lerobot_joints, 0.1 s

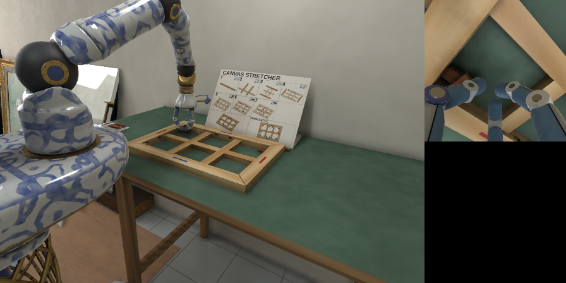R joints 14 58 31 83 -36 50 -164, 594 51 45, -1 -1 -100, -97 -23 1, 16, tips 0 -21 147, 7 4 146, -17 10 147. Torso joints 590. Base. Camera -218 -581 404, 79 49 -38, 54 -84 3
{"j1.pos": 13.7, "j2.pos": 57.6, "j3.pos": 31.1, "j4.pos": 83.1, "j5.pos": -35.8, "j6.pos": 50.3, "j7.pos": -163.9, "grip.pos": 11, "thumb_x.pos": 0.0, "thumb_y.pos": -20.9, "thumb_z.pos": 146.9, "index_x.pos": 6.8, "index_y.pos": 3.9, "index_z.pos": 146.4, "middle_x.pos": -16.7, "middle_y.pos": 9.5, "middle_z.pos": 146.7, "t1.pos": 589.6, "forward.pos": 0.0, "left.pos": 0.0, "turn_left.pos": 0.0}

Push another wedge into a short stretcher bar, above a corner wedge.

{"j1.pos": 13.6, "j2.pos": 58.0, "j3.pos": 31.1, "j4.pos": 82.7, "j5.pos": -35.9, "j6.pos": 50.3, "j7.pos": -164.2, "grip.pos": 11, "thumb_x.pos": 0.0, "thumb_y.pos": -21.4, "thumb_z.pos": 146.8, "index_x.pos": 6.8, "index_y.pos": 4.1, "index_z.pos": 147.1, "middle_x.pos": -16.8, "middle_y.pos": 9.6, "middle_z.pos": 146.6, "t1.pos": 589.5, "forward.pos": 0.0, "left.pos": -0.1, "turn_left.pos": 0.0}
